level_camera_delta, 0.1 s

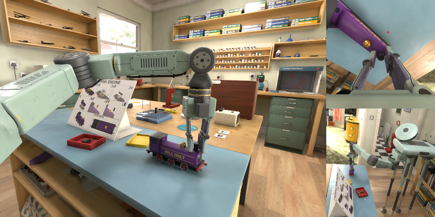R 105 206 461, 0 100 0, 99 0 11, 23. Base. Camera 294, 0 20 98, 100 -2 0

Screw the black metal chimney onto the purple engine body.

R500500500500442500487
